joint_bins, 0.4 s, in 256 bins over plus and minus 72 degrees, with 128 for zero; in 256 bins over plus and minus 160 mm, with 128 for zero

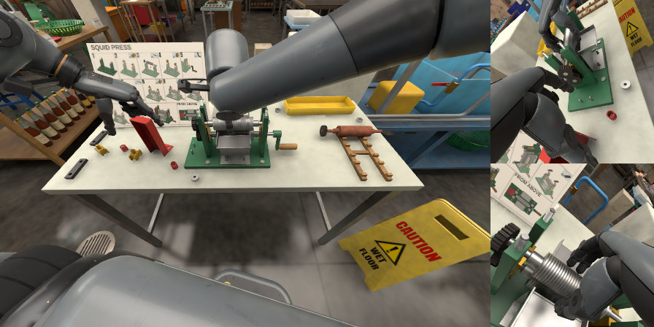R joints 133 28 -107 104 90 -52 90, 518 166 941, 0 -3 -100, 96 27 -1, 53, tips 17 12 123, 27 81 125, 6 81 125, -16 80 122. L joints -40 86 63 121 122 -79 -29, 401 391 970, 0 0 -100, -64 77 0, 71, tips 17 13 122, 29 -105 124, 6 -44 75, -13 -40 67. Torso joints 490. Base. Head 14 50. Camera 125 19 1240, 62 16 -77, 25 -97 0

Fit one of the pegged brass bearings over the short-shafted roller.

129 130 131 127 132 125 124 140 128 129 128 128 127 128 128 127 128 128 127 127 130 129 130 125 130 124 128 180 128 124 129 127 131 129 128 128 128 128 128 128 128 128 128 128 128 128
